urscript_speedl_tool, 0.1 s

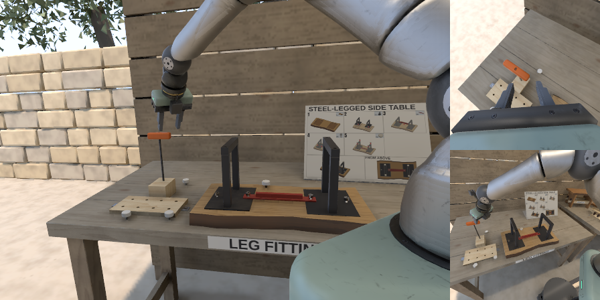R -181 112 881, -26 83 49, 88 -1 48, 46. Camera 355, -1 22 98, 100 4 0

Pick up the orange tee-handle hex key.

speedl(in_tool([0.094, -0.040, 0.019, 0.88, -0.07, -1.39]), a=5)
rq_move(148)
